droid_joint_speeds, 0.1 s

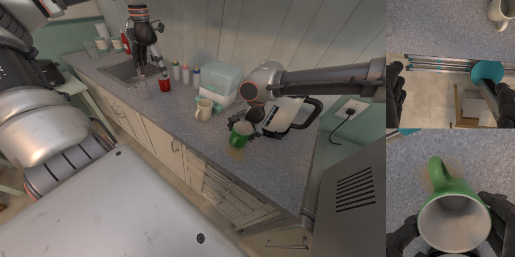R joints 119 -8 -115 91 122 -65 10, 516 111 94, 0 -1 -100, 26 97 -1, 71, tips 0 -40 145, 23 46 147, 0 48 146, -23 39 146. L joints 0 115 12 93 -64 99 -82, 417 513 285, 0 0 -100, 0 -100 0, 126, tips 0 76 145, 23 -74 147, 0 -74 147, -23 -74 147. Torso joints 678. Base. Camera 111 51 497, 53 43 -74, 63 -78 0

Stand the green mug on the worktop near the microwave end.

[-0.08, -0.17, -0.02, -0.12, -0.03, 0.04, 0.06, 0.56, 0.000, 0.000, 0.000, 0.000, 0.000, 0.000, 0.000, 0.000, 0.000, 0.000, 0.000, 0.000, 0.02, -0.05, -0.03, 0.02, -0.04, -0.01, 0.00, 0.00, 0.000, 0.000, 0.000, 0.000, 0.000, 0.000, 0.000, 0.000, 0.000, 0.000, 0.000, 0.000, 0.017, 0.000, 0.000, 0.00]
